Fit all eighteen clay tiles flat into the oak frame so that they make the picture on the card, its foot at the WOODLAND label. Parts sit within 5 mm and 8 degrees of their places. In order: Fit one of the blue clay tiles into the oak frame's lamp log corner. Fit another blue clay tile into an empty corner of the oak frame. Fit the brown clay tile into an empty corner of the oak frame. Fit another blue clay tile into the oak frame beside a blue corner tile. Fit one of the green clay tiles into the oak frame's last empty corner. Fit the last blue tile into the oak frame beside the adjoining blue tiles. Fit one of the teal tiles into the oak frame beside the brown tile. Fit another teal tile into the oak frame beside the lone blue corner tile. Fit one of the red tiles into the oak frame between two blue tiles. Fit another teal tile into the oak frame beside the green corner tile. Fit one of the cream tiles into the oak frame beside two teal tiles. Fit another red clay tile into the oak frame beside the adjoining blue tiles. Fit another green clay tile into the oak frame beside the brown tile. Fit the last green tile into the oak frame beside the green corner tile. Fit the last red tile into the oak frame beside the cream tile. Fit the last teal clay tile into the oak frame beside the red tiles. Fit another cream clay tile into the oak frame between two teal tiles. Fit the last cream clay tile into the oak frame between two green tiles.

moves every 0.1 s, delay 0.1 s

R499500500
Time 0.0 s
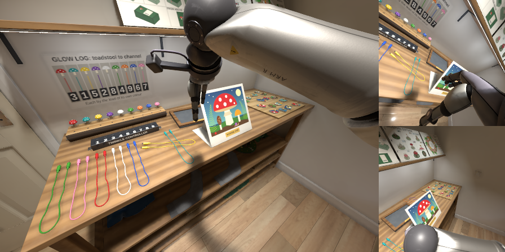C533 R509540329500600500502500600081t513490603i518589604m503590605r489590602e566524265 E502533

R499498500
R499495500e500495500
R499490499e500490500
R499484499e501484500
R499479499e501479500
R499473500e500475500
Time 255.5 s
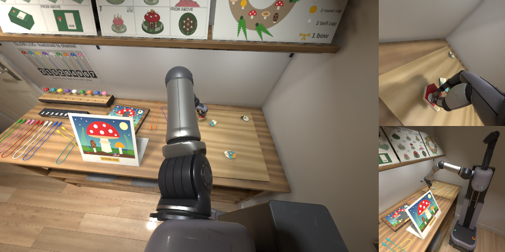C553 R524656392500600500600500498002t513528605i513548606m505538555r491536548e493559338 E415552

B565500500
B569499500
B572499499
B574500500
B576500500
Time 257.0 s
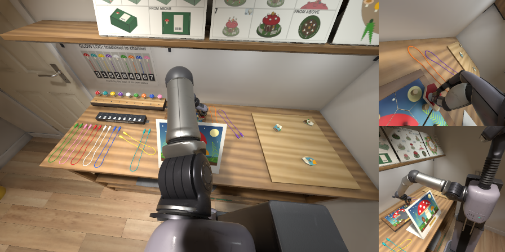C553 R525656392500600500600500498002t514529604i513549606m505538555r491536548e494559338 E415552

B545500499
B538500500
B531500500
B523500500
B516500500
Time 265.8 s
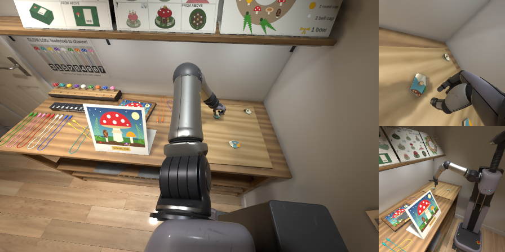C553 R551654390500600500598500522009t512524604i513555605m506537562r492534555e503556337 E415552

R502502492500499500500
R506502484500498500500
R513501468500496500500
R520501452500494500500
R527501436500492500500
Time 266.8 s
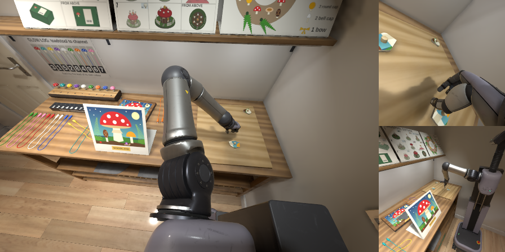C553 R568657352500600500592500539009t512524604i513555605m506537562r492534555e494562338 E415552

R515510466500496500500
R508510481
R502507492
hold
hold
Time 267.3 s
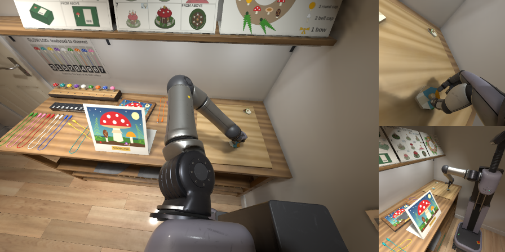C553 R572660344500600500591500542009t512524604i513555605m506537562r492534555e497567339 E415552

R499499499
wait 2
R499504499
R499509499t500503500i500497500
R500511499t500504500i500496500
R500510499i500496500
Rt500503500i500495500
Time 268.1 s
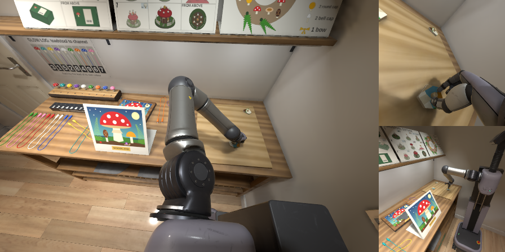C553 R572663343500600500591500542005t513527604i513552605m506537562r492534555e498569339 E415552

Rt500503500i500495500
Rt500500501i500499500
Rt501503499i501496498m500500499
Rt501506498i501493497m500500497r500500497
R499498499i501494498
R499491499t500508498i501493499m500500497
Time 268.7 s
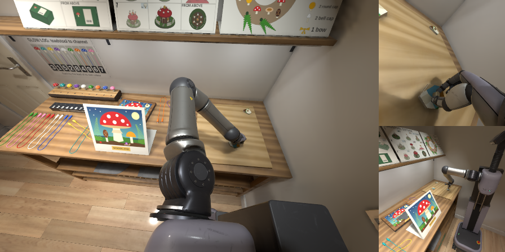C553 R572664343500600500591500542002t513528604i513548605m506537560r492534553e498570339 E415552

R499482501m500500497r500500498e496489498
R498475506i501493498r500500498e492484497
R496473514501501500500t501507498m500500497r500500498
R492476529500504500500
R485482544500506500500m500500498r500501498
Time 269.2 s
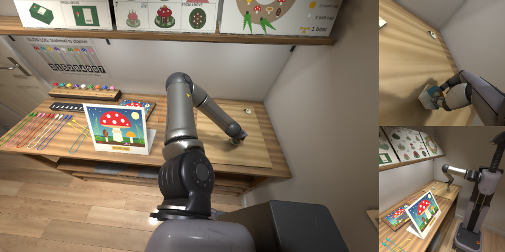C553 R571655348500600500591500541002t512528604i513548606m506537556r492534550e495563338 E415552

R474490557500508500500
R463495563500509499500
R453498560501509499500e516469493
R447499553501509499500e514479495
R449502539501508500500
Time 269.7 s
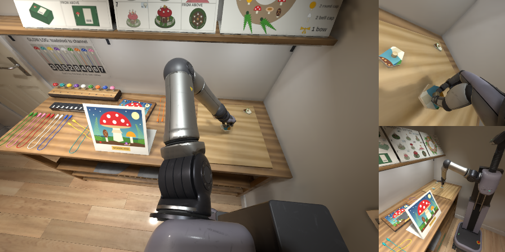C553 R556654371500600500596500529002t513529604i513548606m506537555r492535549e497551335 E415552

R454505526500506500500
R468506514500504500500
R482505507
R493504502
hold
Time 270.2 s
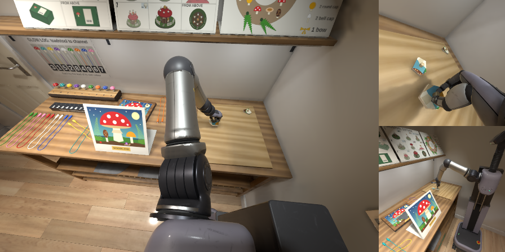C553 R544656379500600500597500524002t513529604i513548606m506537555r492535549e497551335 E415552

hold
hold
hold
B502500500
B507499500
B514498500
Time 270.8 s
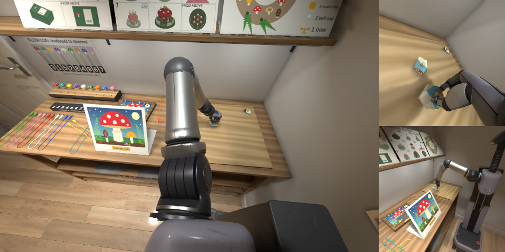C553 R543656379500600500597500524002t513529604i513548606m506537555r492535549e496552335 E415552

R497499499 B522497500
B531496500
B538495500
B545495499
B551494499
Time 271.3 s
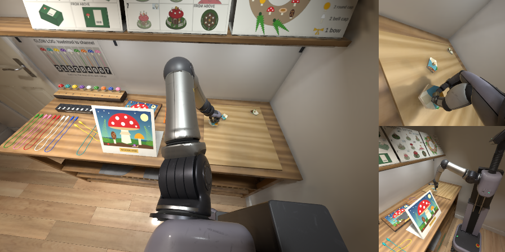C553 R543656379500600500597500524002t513529604i513548606m506537555r492535549e497552335 E415552

B557493500
B561492500
B566492500
B570491499
B573491499
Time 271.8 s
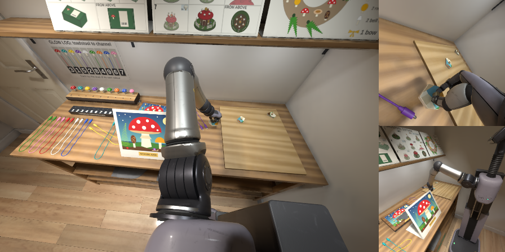C553 R543656379500600500597500524002t513529604i513548606m506537555r492535549e497552335 E415552

B574491500
B575491500
B576491500
B576491499
B574491499
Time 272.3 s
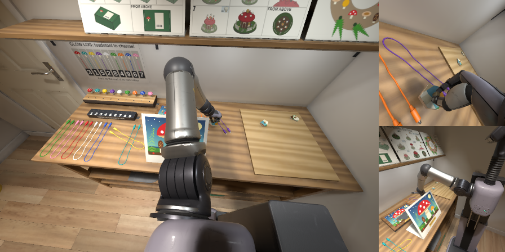C553 R543656379500600500597500524002t513529604i513548606m506537555r492535549e497552335 E415552

B571491500
B568491500
B564492500
B560493499
B554493500
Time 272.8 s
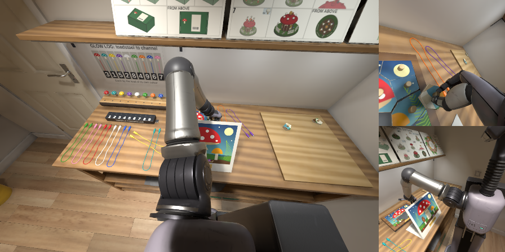C553 R544656379500600500597500524002t513529604i513548606m506537555r492535549e498552335 E415552

B548494500
B541495500
B535496499
B527496500
B519497500
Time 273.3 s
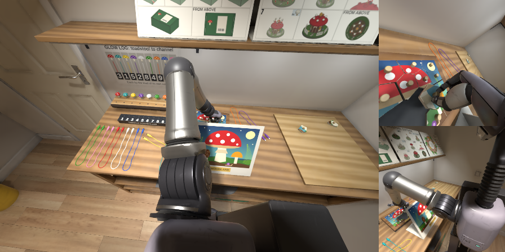C553 R544656379500600500597500524002t513529604i513548606m506537555r492535549e498552335 E415552

B511499500
hold
hold
hold
hold
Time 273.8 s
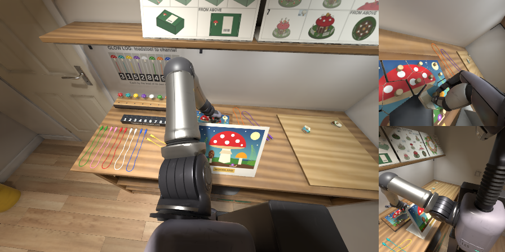C553 R543656379500600500597500524002t513529604i513548606m506537555r492535549e497552335 E415552

hold
hold
hold
hold
R505500498502501497500
R509502497503501495500
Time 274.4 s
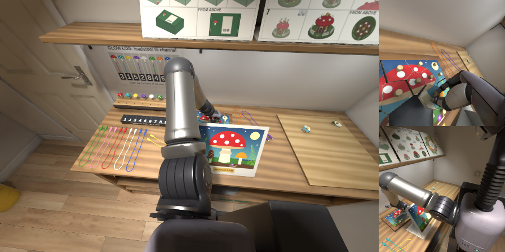C553 R544656379501600501597499524002t513529604i513548606m506537555r492535549e497552335 E415552

R509505496503501495500
R505506497
R501508498
R500509499
R499508499
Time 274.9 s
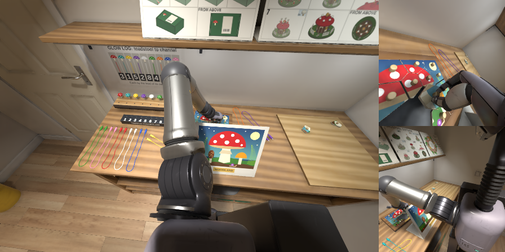C553 R546659378505600503597495523002t513529604i513548606m506537555r492535549e494556336 E415552

R499506499
R499505500
R499506499
R500505499
hold
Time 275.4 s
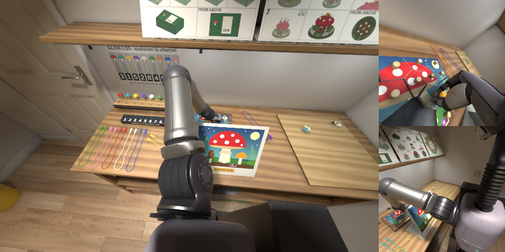C553 R546662378505600503597495523002t513529604i513548606m506537555r492535549e495559337 E415552

hold
hold
R500501499
R500502500t502505498i501495498m500500499r500501499
R500503500t500502500i500498500r500501500
R500503500t500499500i500501500m500500501r500499500
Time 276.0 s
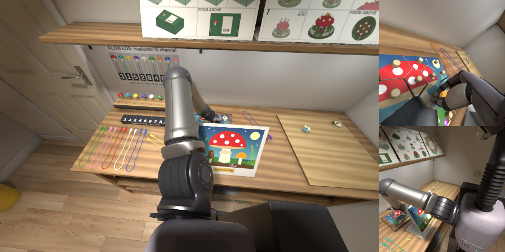C553 R547664378505600503597495523003t513528604i513549606m506537554r492536548e495559337 E415552

Rt500498500i500502500m500500501r500499501
Rt500497500i500503500
Rt500496500i500504500
hold
Rt500496500
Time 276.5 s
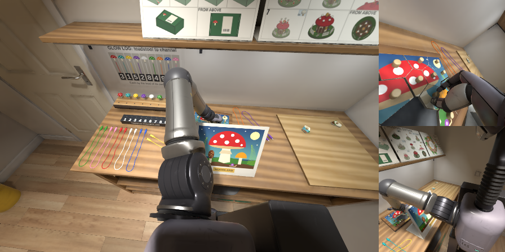C553 R547664379505600503597494523008t513525604i513553606m506537555r492535549e495560337 E415552

hold
R499495499
R499487499i499500500
R501479499500499500500i499501500m500500501r500500501
R503474500500497500500t500502500m500499503r500499503
R508475500500492501500m500499504r500499504
